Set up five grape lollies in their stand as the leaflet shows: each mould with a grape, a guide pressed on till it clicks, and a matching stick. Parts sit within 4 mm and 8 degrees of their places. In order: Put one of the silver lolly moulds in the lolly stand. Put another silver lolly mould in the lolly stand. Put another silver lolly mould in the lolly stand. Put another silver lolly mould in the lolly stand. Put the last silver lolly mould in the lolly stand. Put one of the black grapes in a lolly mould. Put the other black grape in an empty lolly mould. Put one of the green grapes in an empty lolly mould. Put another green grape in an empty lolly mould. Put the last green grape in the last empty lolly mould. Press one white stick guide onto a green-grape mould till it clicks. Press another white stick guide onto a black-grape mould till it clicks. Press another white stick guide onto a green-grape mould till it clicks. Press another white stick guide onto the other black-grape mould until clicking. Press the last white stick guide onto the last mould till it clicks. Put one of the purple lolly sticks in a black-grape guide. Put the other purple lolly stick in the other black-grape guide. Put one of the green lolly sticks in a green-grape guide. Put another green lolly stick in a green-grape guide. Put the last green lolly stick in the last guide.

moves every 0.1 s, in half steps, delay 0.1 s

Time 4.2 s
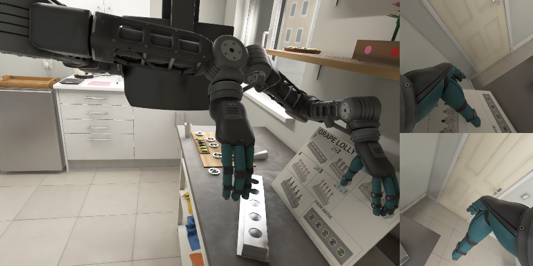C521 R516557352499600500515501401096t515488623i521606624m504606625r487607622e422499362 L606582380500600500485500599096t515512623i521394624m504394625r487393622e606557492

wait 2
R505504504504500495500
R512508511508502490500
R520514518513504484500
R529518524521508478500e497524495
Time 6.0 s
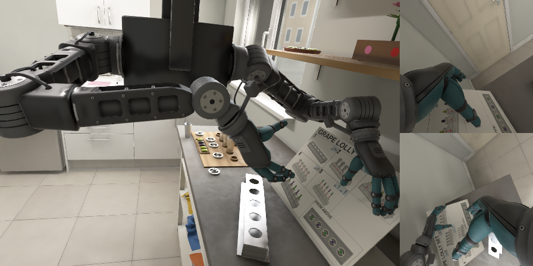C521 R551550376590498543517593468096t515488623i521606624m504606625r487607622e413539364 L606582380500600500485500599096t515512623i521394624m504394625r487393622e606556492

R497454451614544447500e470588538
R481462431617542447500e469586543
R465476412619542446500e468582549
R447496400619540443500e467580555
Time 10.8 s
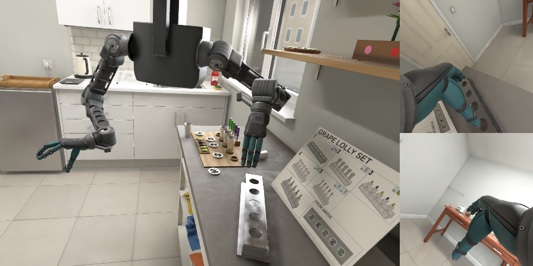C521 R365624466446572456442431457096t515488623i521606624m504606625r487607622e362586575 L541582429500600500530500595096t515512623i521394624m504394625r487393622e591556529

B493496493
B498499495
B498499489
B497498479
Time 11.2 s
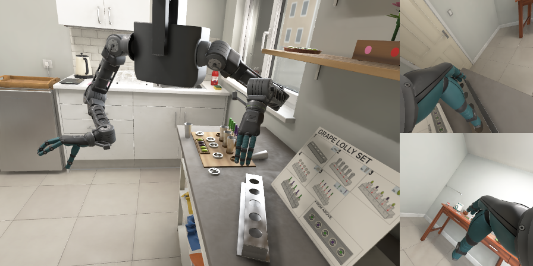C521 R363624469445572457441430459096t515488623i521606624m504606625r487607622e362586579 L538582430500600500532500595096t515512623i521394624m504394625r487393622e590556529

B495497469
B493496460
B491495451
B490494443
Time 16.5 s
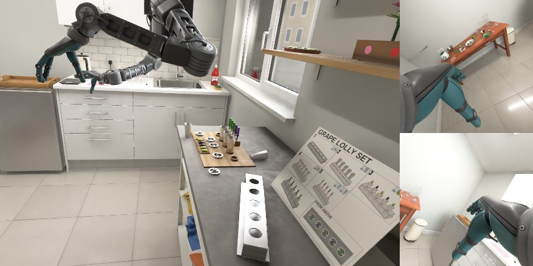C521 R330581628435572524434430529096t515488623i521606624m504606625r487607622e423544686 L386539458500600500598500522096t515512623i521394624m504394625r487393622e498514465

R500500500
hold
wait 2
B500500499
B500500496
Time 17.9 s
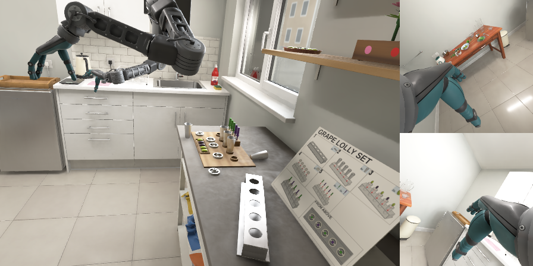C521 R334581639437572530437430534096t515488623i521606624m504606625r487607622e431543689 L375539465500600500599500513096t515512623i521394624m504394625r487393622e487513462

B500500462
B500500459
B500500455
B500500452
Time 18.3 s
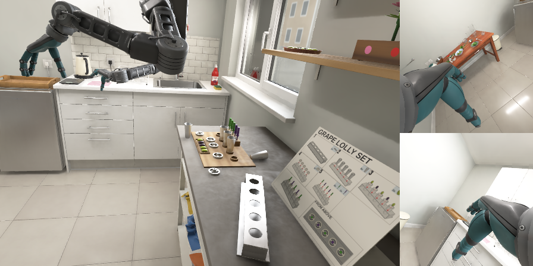C521 R340581652441572537441431541096t515488623i521606624m504606625r487607622e442543691 L362539474500600500600500502096t515512623i521394624m504394625r487393622e473513460

B500500449
B500500446
B500500443
B500500440
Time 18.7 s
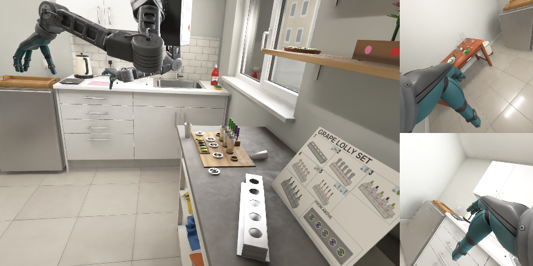C521 R352581671448572546449431550096t515488623i521606624m504606625r487607622e462543693 L344539492500600500599500485096t515512623i521394624m504394625r487393622e448513459

B500500437
B500500434
B500500431
B500500429
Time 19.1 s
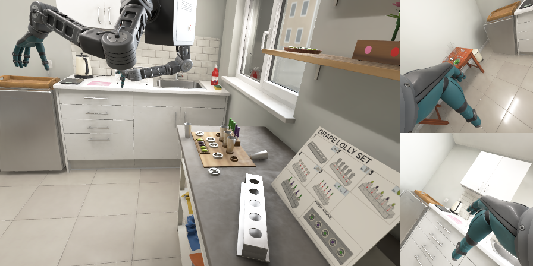C521 R370581690457572555459431559096t515488623i521606624m504606625r487607622e482543690 L328539515500600500594500467096t515512623i521394624m504394625r487393622e423513464

B500500427
B500500424
B500500422
B500500420
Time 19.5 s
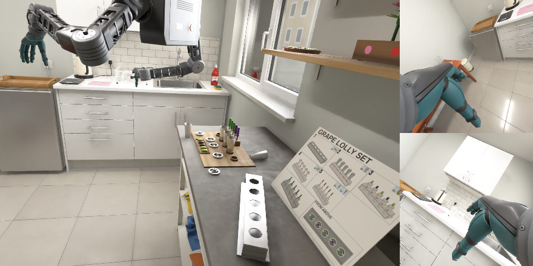C521 R394581707470572563473431567096t515488623i521606624m504606625r487607622e504543682 L315539545500600500585500447096t515512623i521394624m504394625r487393622e397513474

B500500419
B500500417
B500500416
B500500414
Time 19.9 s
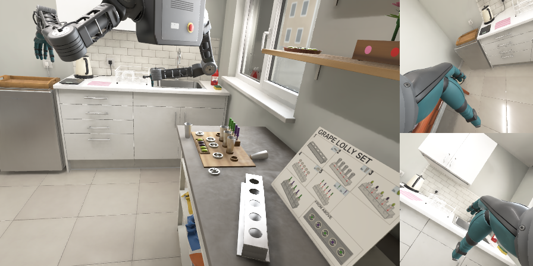C521 R420581718484572568487431571096t515488623i521606624m504606625r487607622e520543672 L309539576500600500572500431096t515512623i521394624m504394625r487393622e377513487

B500500413
B500500412
B500500411
B500500410
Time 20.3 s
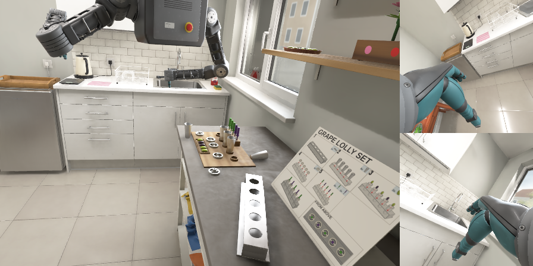C521 R458581723504572569508431572096t515488623i521606624m504606625r487607622e543543649 L312539619500600500549500413096t515512623i521394624m504394625r487393622e349513518

B500500410
B500500410
B500500409
B500500409
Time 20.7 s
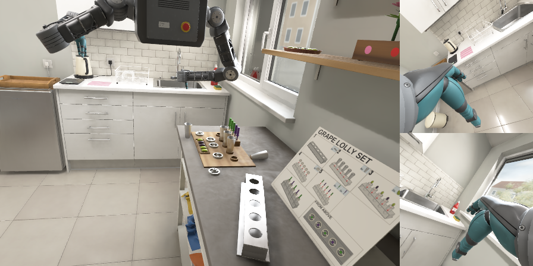C521 R489581720520572567524431568096t515488623i521606624m504606625r487607622e553543631 L323539652500600500528500404096t515512623i521394624m504394625r487393622e337513541

B500500409
B500500409
B500500410
B500500411
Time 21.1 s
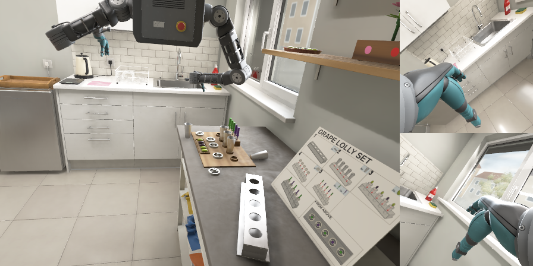C521 R527581705539572558543431557096t515488623i521606624m504606625r487607622e562543597 L348539690500600500498500400096t515512623i521394624m504394625r487393622e328513584

B500500411
B500500412
B500500413
B500500414
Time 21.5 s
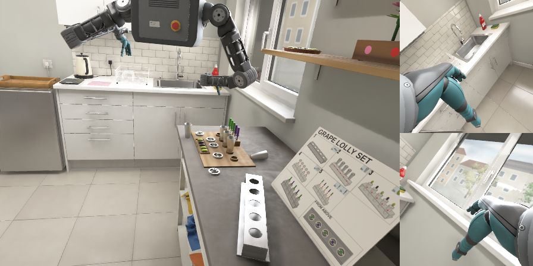C521 R554581683552572546557431544096t515488623i521606624m504606625r487607622e560543570 L378539715500600500472500404096t515512623i521394624m504394625r487393622e332513617

B500500416
B500500418
B500500419
B500500420
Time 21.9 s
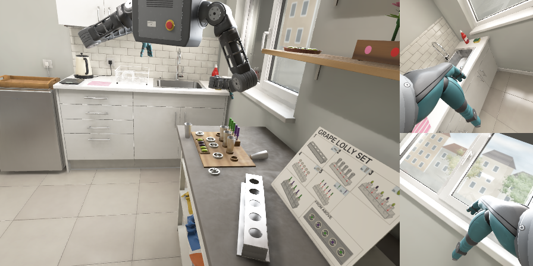C521 R572581660561572533565431531096t515488623i521606624m504606625r487607622e555543552 L407539729500600500452500412096t515512623i521394624m504394625r487393622e339513640

B500500423
B500500425
B500500427
B500500429
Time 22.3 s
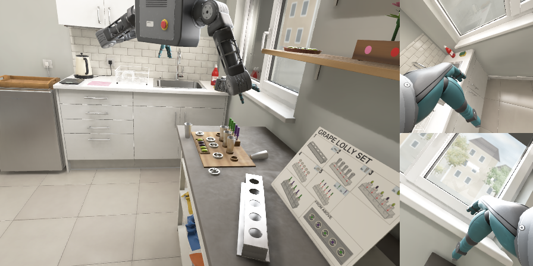C521 R587581629567572517571431513096t515488623i521606624m504606625r487607622e541543526 L444539738500600500432500427096t515512623i521394624m504394625r487393622e358513672

B500500432
B500500435
B500500438
B500500441
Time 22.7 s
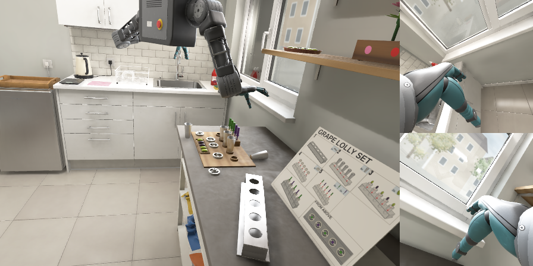C521 R592581606569572505572431501096t515488623i521606624m504606625r487607622e531543514 L470539738500600500420500440096t515512623i521394624m504394625r487393622e372513686

B500500443
B500500446
B500500449
B500500453
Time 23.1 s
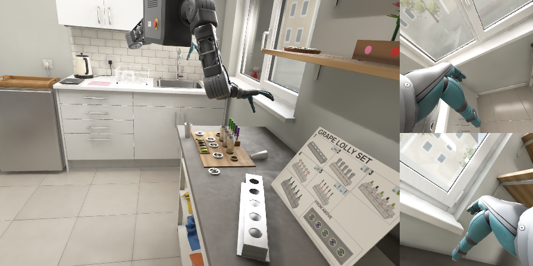C521 R593581583569572493571431489096t515488623i521606624m504606625r487607622e517543503 L495539734500600500411500454096t515512623i521394624m504394625r487393622e389513699

B500500456
B500500460
B500500463
B500500467
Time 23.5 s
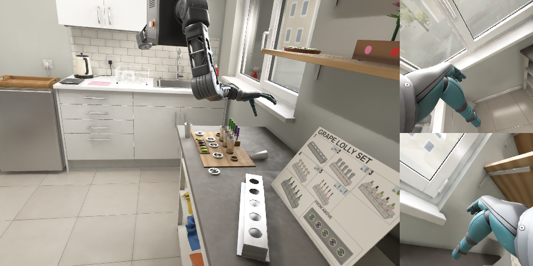C521 R591581566568572484569431480096t515488623i521606624m504606625r487607622e505543496 L514539728500600500406500467096t515512623i521394624m504394625r487393622e404513707

B500500470
B500500474
B500500478
B500500481
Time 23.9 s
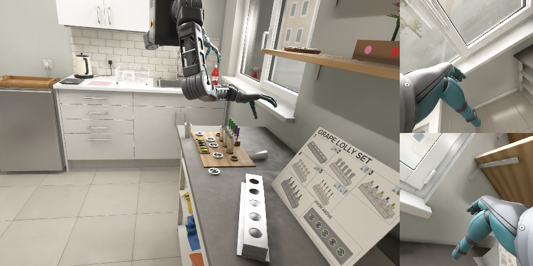C521 R588581554566572478567430473096t515488623i521606624m504606625r487607622e497543493 L526539722500600500403500475096t515512623i521394624m504394625r487393622e415513711

B500500485
B500500489
B500500493
hold
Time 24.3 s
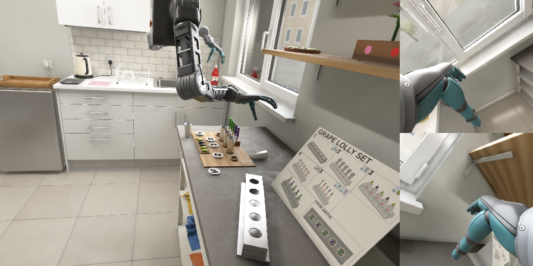C521 R586581547565572475565430470096t515488623i521606624m504606625r487607622e492543491 L532539719500600500402500480096t515512623i521394624m504394625r487393622e421513713

hold
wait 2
Ri501500500r500495501
Rm501500500r500472499
Ri502500500m502500500r501440477
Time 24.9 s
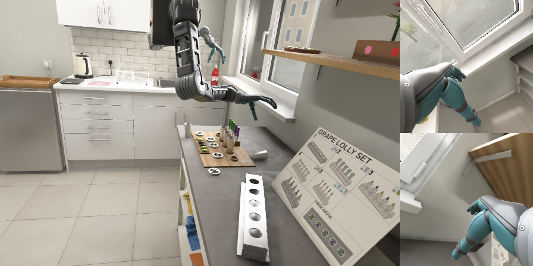C521 R586581547565572474565430470096t515488623i522606624m504606625r488603622e492543491 L533539718500600500402500480096t515512623i521394624m504394625r487393622e421513713

Rr502443452
Rr505469448
Rr502494473
Rr500499492
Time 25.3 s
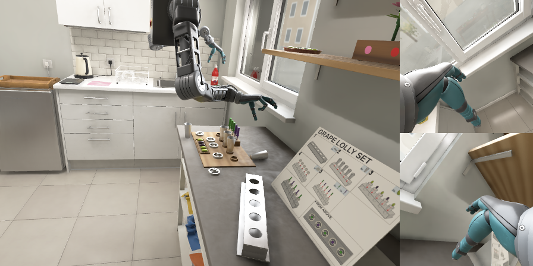C521 R586581547565572474565430470096t515488623i523606624m506606625r490540572e492543491 L533539718500600500402500480096t515512623i521394624m504394625r487393622e421513713

Rr500500496
R500502500501502502500t500509501i500487501m500490500 L497500502
R500504497502506503500t500512501i500485501m500488500 L483500507
R501508494505512504500t500514501i501487500m500488500 L467500516
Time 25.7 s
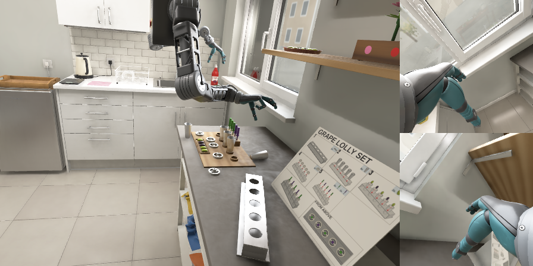C521 R586581547564572474566431469090t515493624i523597626m506600625r490540566e492544492 L532539719500600500402500480096t515512623i521394624m504394625r487393622e420514712

R503514490507520507500t500505500i501496500m500495500 L450500523
R505520489511526512500t500505500i500498500m500495500 L439500528
R504522488512530514500t500505500i500497500m500498500 L436500530
R504522485512530514500t500502500i500499500m500498500 L441500527
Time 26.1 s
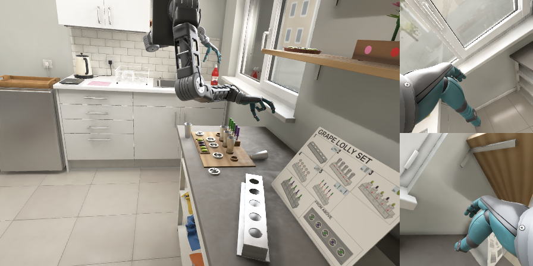C521 R586584545557577470564436457074t515502624i524589625m506592625r490540566e492546496 L523539723500600500402500480096t515512623i521394624m504394625r487393622e413516706

R507522485511530516500i500501500m500498500 L458500520
R507524485511530519500 L474500511
R507524485511530519500 L489500505
R506524484511528519500
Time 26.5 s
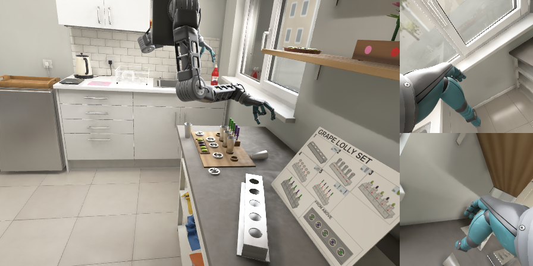C521 R587590542537586466559450437070t515504624i524589625m506589625r490540566e493550508 L513539727500600500402500480096t515512623i521394624m504394625r487393622e407518699

R506526484511528522500
R505526482510526525500e526502533
R506526481510526525500
R507528478510526525500
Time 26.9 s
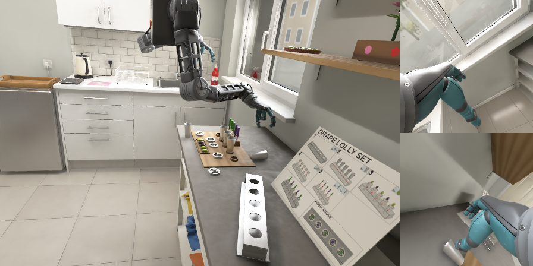C521 R587596538516593468552464422070t515504624i524589625m506589625r490540566e498551515 L513539727500600500402500480096t515512623i521394624m504394625r487393622e407518699

R506530481510524525500
R508530480508522526500
R508532477510520528500
R508534477511520529500
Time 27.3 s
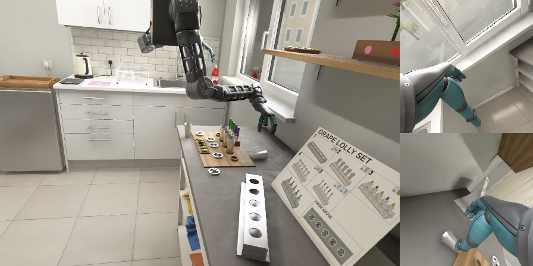C521 R588602534496596472543477413070t515504624i524589625m506589625r490540566e502550520 L513539727500600500402500480096t515512623i521394624m504394625r487393622e407518699

R507538475509518530500
R508540477509516530500
R507542475510512528500
R505542479508508521500
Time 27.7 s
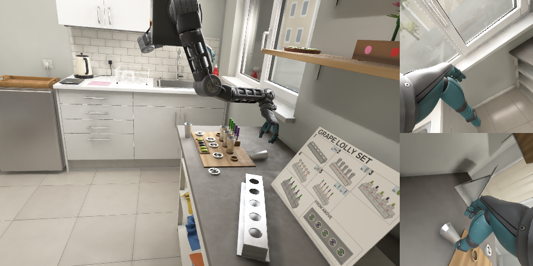C521 R589611529469593482534493406070t515504624i524589625m506589625r490540566e514547527 L513539727500600500402500480096t515512623i521394624m504394625r487393622e407518699

R502540486506504513500
R501530494505500507500
R500516497
hold
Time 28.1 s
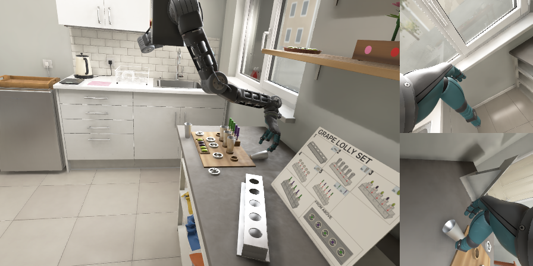C521 R589617527460591487532500405070t515504624i524589625m506589625r490540566e518545529 L513539727500600500402500480096t515512623i521394624m504394625r487393622e407518699

hold
hold
hold
R500504500t500505500i500495500m500495500
R501512502
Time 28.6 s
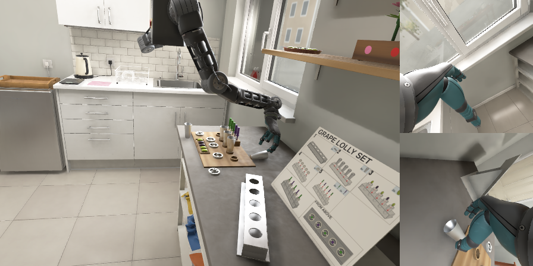C521 R589618527460591487532500405068t515505624i524588625m506588625r490540566e518545529 L513539727500600500402500480096t515512623i521394624m504394625r487393622e407518699

R501520502t500505500i500495500m501495500
R501526502498500501500t500504500i500495500m501495500
R501526502t500504500m500496500
R501520502t500504500i500498500m500498500
